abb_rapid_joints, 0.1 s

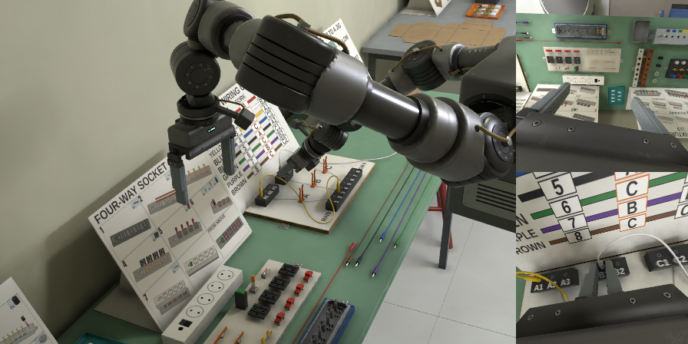R joints 74 15 -118 55 -16 -20 -62, 769 -168 50, 69 14 -71, 20 -98 0, 14. L joints 150 52 -142 103 -83 32 127, 451 470 429, 0 0 -100, 0 100 0, 110. Torso joints 801. Base. Camera -252 1170 998, 56 -67 -49, -78 -62 -5
T_ROB_R: MoveAbsJ [74.1,15.4,-118.3,55.2,-15.8,-19.5,-61.8], vmax, fine, tool0;
T_ROB_R: g_MoveTo 14.4;
T_ROB_L: MoveAbsJ [149.9,51.5,-142.0,103.1,-83.2,31.9,127.2], vmax, fine, tool0;
T_ROB_L: g_MoveTo 110.0;
Set_torso [800.6];
Set_base [0.0,0.0,0.0];

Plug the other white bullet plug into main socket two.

T_ROB_R: MoveAbsJ [74.2,15.4,-118.2,55.1,-16.0,-19.3,-61.8], vmax, fine, tool0;
T_ROB_R: g_MoveTo 22.5;
T_ROB_L: MoveAbsJ [149.8,51.5,-142.0,103.1,-83.2,31.9,127.2], vmax, fine, tool0;
